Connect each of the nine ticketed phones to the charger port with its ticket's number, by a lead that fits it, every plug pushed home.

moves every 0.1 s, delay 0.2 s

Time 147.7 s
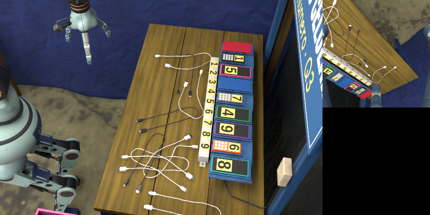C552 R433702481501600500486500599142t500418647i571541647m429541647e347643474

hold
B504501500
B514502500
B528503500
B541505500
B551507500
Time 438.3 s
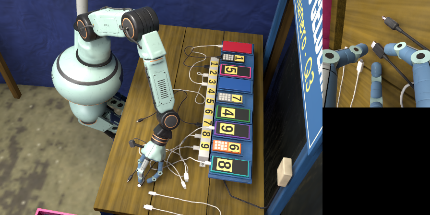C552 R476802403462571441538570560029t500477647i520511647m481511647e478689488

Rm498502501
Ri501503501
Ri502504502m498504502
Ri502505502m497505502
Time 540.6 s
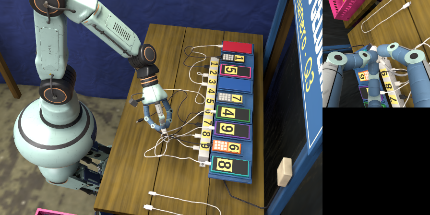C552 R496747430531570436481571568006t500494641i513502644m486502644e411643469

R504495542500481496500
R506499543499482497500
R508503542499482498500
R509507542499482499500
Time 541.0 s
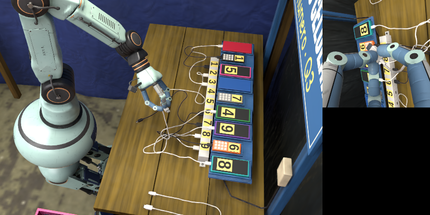C552 R498743449552566446468574560006t500494641i513502644m486502644e404643466

R509511541499483500500
R511514540499483501500
R513517539498484502500
R513518536498486502500
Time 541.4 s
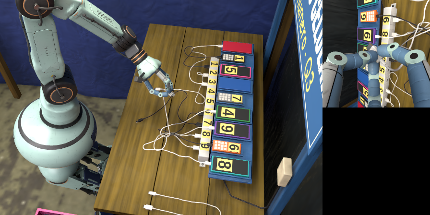C552 R503746468565564460455575548006t500494641i513502644m486502644e410643467

R513521534499487502500
R513522532499488502500
R512520527498490502500
R511518522499492502500
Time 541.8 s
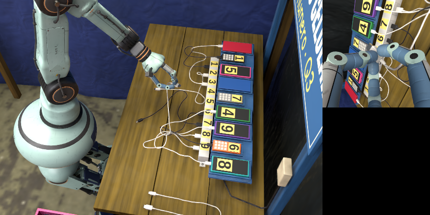C552 R509755484570565472444575535006t500494641i513502644m486502644e422645473

R509516517499494502500
R507513513499495502500t500500501
R504507508
hold
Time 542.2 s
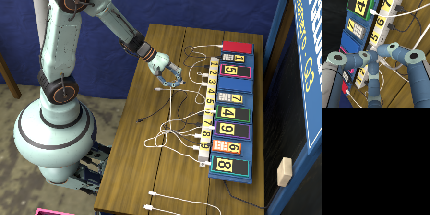C552 R514763493571567479438574526006t500494641i514502644m487502644e431649479

Rt500500499
hold
R501501500i483498491
R503506505500499501500t500501500
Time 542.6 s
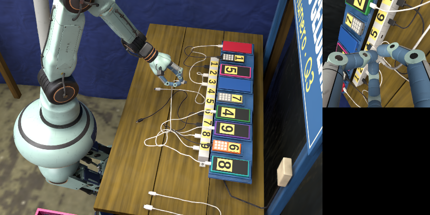C552 R514764494571567479438574526006t500494641i514502644m487502644e432649479

R506512510499498501500m517498491
R510518515499497501500
R513524518499496502500
R515529518499495502500m517497491
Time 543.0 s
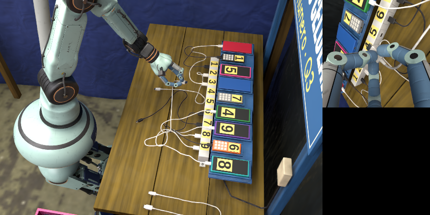C552 R516767497571568480436573524006t500494641i514502644m487503644e437652483

R517533518499495501500i482498491
R518535517499495501500
R519535516499495501500
R518533513500496501500
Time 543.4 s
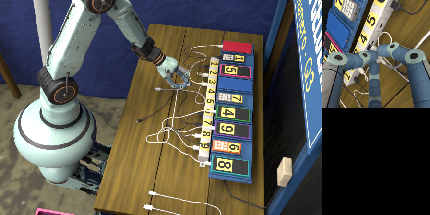C552 R524781505570569484433572518006t500494641i514502644m487503644e451661492

R516529510
R515524507
R513521505500499500500i482499491
R511516503
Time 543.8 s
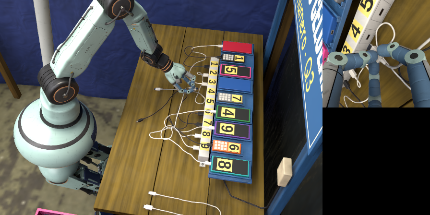C552 R532796510570570486431571515006t500494641i514502644m487503644e461672498

R508511501500500500500m516496491
R504506500
hold
hold
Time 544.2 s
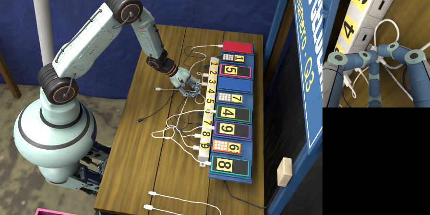C552 R536801511570570486431571514006t500494641i514502644m487503644e466677500

hold
R503499499500501500500
R506498498
R507498497499501500500
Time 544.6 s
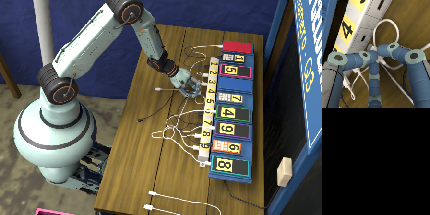C552 R537801511570570486431571515006t500494641i514502644m487503644e466677499

R505499497i481499491
hold
R501500500
hold
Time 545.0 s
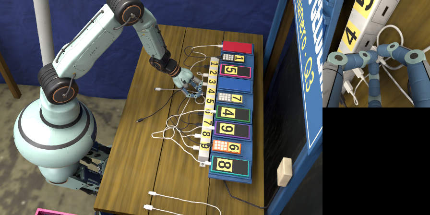C552 R538800510570570485431571514006t500494641i514502644m487503644e466677499

Ri481500491m516496492
hold
R501500500
R503501500
R504501499
R503500499
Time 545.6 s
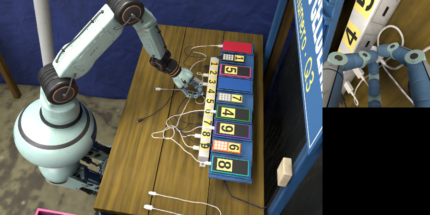C552 R539800510570570485431571514006t500494641i513502644m487503644e466677499

R503500499
R503500500
R503501500m517496491
hold
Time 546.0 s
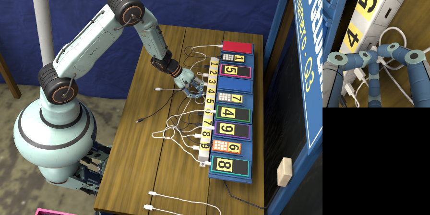C552 R540800509569570485431571514006t500494641i513503644m487503644e467678498

hold
R503500500
R504500499t500502498i478496487m520494488
R505500499t500503498m521493487
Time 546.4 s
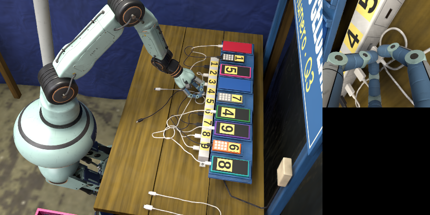C552 R540801509569570485431571514006t500495641i513503644m487503644e467678498

R506501499i477495486
R507501499
R508501499t500502500
R509501499t500501500i477495487
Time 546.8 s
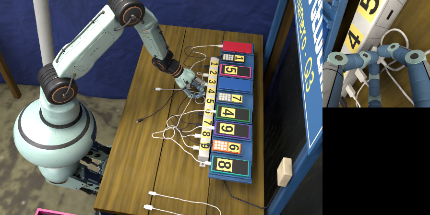C552 R541801509569570485431571514005t500496640i513503644m487503644e467678498

R509501499
Rm522493487
Ri477495487
hold
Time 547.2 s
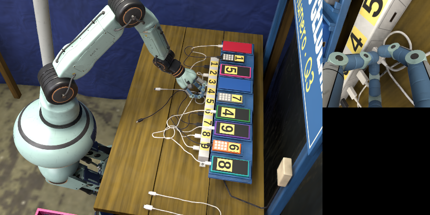C552 R542800509569570485431571514005t500496640i513503644m487504644e468678498

hold
R503501500i488497494m511496494
R500500500i499500500m501500500
R499500500t500499500i500501500m499500500
R499500500
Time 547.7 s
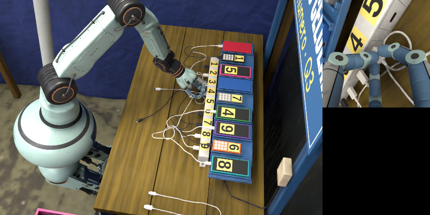C552 R542800509569570485431571514006t500496640i515504644m486504644e467678498

R498498500i500500499
R496495501499499500500t500499500m501500500
R494487501499498500500t500496501i503502500m498502500
R492479500500495500500t500496500i503503500m498503499
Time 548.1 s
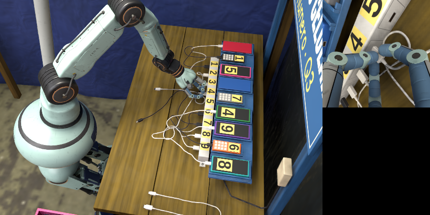C552 R541799509570570485431571514008t500495640i515504644m485505644e466677498

R489471498498490502500t500492503i503504502m498503501
R486464496496486503500t500490505i502504502m498504502
R483460490494481504500t500489505i502504502m498504502
R482459482492479505500t500492503i501503501m498503501
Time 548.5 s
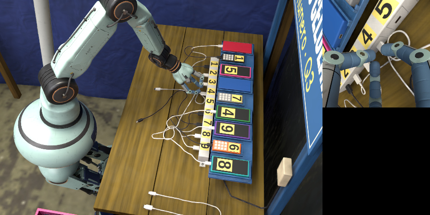C552 R536787509570571492429570502019t500487643i518508645m483508645e458666492

R482466473490479505500t500495502
R484475467489480506500t500497501
R487486466490483506500
R490493467490485506500i501501500
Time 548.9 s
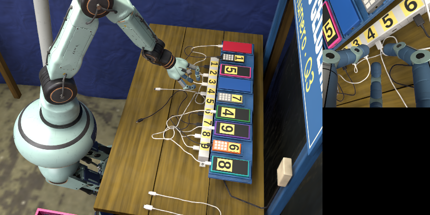C552 R528772498565576503428562469027t500479646i519510646m481511646e442653479

R491498468490486507500
R493500469491486507500
R494501469491486506500
R494502470492486506500
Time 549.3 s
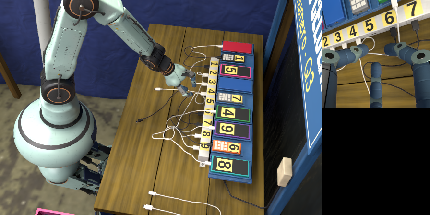C552 R524770484556583505432549445029t500478646i520511646m481511646e436650473

R493503470492485507500
R493503470493485507500
R493503469493484507500
R493503468493482507500
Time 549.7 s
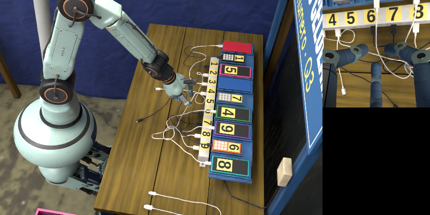C552 R520771470545589507445534424029t500478646i520511646m481511646e435649469

R493502466492480508500
R493502465493479509500
R492502464494478510500
R492502464494477510500
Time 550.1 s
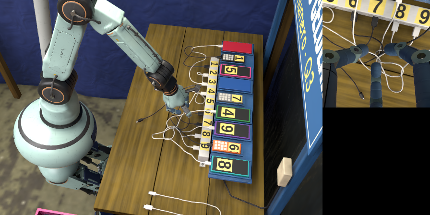C552 R516772455530595509468519407029t500478646i520511646m481511646e438650465

R493502463495476509500
R493503463497475510500
R493502463498475510500
R493502464498476510500
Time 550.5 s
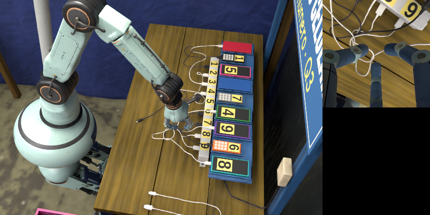C552 R512773439512599512502511401029t500478646i520511646m481511646e444654459

R492502464499475510500
R493503464501475511500
R493503463502476511500
R493503462503476511500
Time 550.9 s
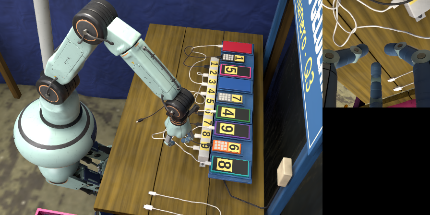C552 R508774425495599513532514406029t500478646i520511646m481511646e451659451

R492503462504476511500
R492503461505477511500
R492503459506477511500
R491504456507477512500
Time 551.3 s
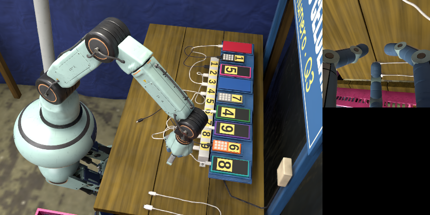C552 R503775406471595514563529428029t500478646i520511646m481511646e460668441

R490507453508478513500
R488510452510480513500
R487516454511482512500
R486522459511484512500
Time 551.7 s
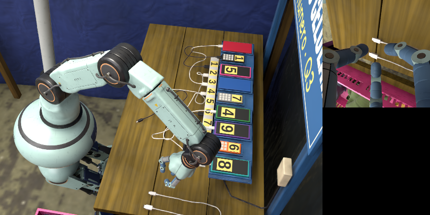C552 R497778385450585514574551456029t500478646i520511646m481511646e468684428

R487528471510487512500
R489531483510490510500
R492527492507493507500
R494522497505495505500
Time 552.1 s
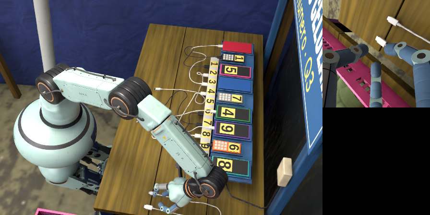C552 R491790374435574517571568479029t500478646i520511646m481511646e473705416

R497513500502498503500
hold
R500500500500500500500
hold
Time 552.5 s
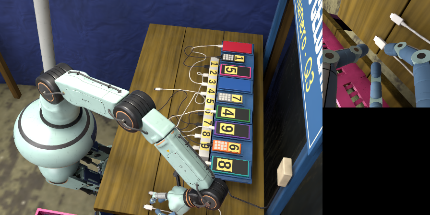C552 R490794374431571517568571483029t500478646i520511646m481511646e474712414

R499501500
R495506502500499500500
R490511503
R490513503500499500500
R491514502500498500500
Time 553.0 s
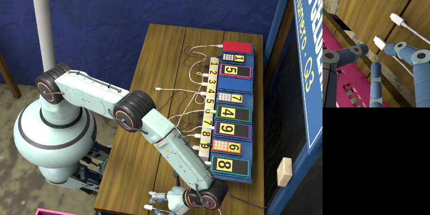C552 R488797375431571517569571484029t500478646i520511646m481511646e474711415

R492512502
R492510502
R494507501
R496505501
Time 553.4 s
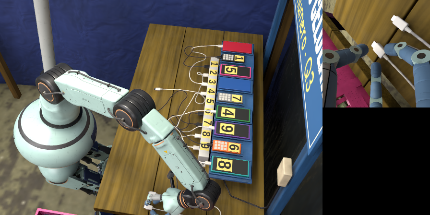C552 R484802376431570515569571485029t500478646i520511646m481511646e474710415

R498503500m500501501
Rm499502501
Ri500502501
Ri500503501
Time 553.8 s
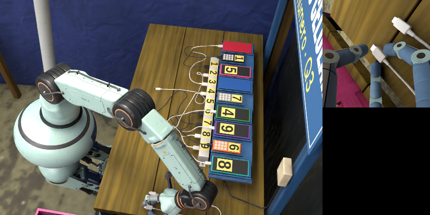C552 R483803376431571515569571485027t500478646i520509646m481509646e474710415

Rt500505500i496500501m504500501
R499502500t500511500i490497501m509496501
Rt500509501i492497501m507498501
Rt500503499i495499498m505499498
Rt500502497i493498495m507498495
Rt500502497
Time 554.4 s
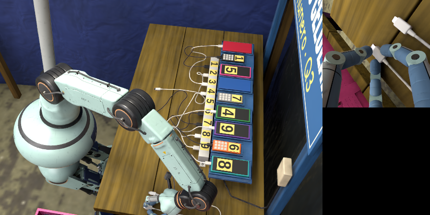C552 R483803376431571515569571485014t500487647i515506647m486506647e474710414

hold
hold
hold
hold
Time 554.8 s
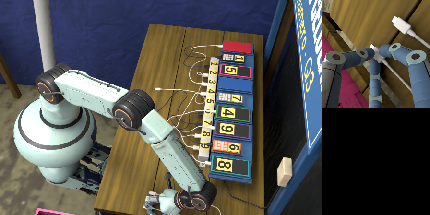C552 R483804376431571515569571485012t500489644i514505645m486505645e474710414

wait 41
R500501500
hold
R500501500
hold
hold
hold
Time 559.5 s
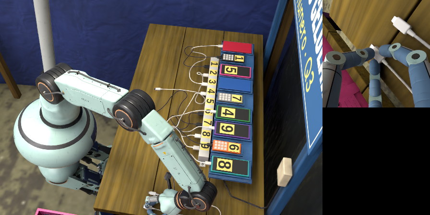C552 R483804376431571515569571485011t500489644i514505645m486505645e474711414

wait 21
R500493501t500501499i491498496m509498496
R499485502500499500500t500506497i485495493m515495493
R499477504500494500500t500508496i483493491m517493491
R499471508500490500500
R500464515500485500500
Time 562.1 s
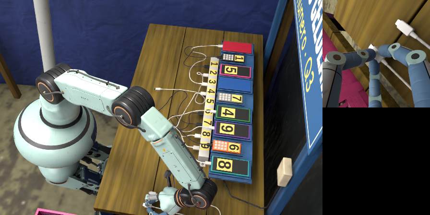C552 R483798377430571513570571488007t500494641i514503644m487503644e473705417

R501461522500481500500t500501499
R502460528500479500500
R503464532500478500500
R505468536500476501500
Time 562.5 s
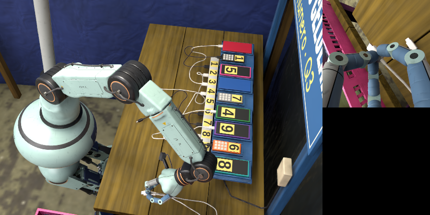C552 R483782385430571494571570506006t500495641i514502644m487502644e471686430

R506472537501476501500i483497492
R506477537501476500500
R506480537500476500500
R506483537500477501500
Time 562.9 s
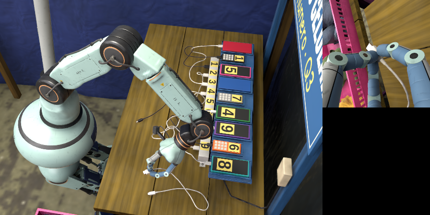C552 R486768402438571466562570535006t500495640i514502644m487501644e465670448

R507485537501477501500
R508487537501476500500
R507488537500476500500m517497491
R507491537500476500500
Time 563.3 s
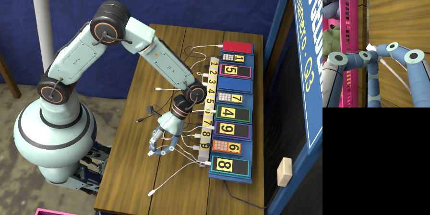C552 R490762418455571446545571555006t500495640i514502644m487501644e456661462

R509493535501477500500
R509494535501476500500
R509496535501476501500
R509498536500476501500i483497491
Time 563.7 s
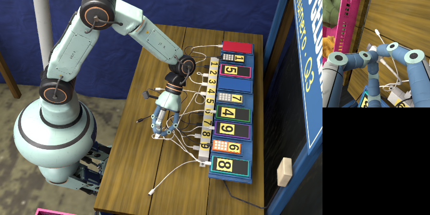C552 R494759431474571434525571566005t500495640i514502644m487501644e448655471

R510499535500476500500
R510501534501476500500
R510502534501476500500t500501500
R511505534501476500500
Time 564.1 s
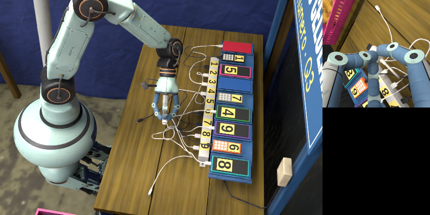C552 R500759447499571429499571571005t500495640i514502644m487501644e442653476

R512506534501476500500
R513508534500476500500
R513510534500476500500
R514513534501476500500
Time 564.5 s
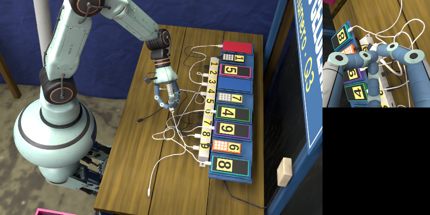C552 R507762464527570434471571564005t500495641i514502644m487501644e439652480

R514515533501476500500
R515517532501476500500
R517520532500475500500i483498491m517498491
R519523531500475500500
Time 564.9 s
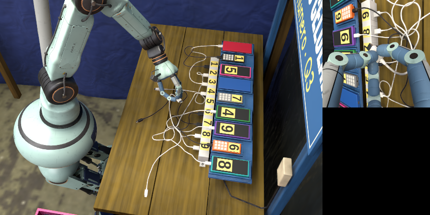C552 R514769479548571449449571550005t500495641i514502644m487501644e441653484

R519527530501476500500
R519530526501477500500
R519531521501479500500
R519532515501482500500
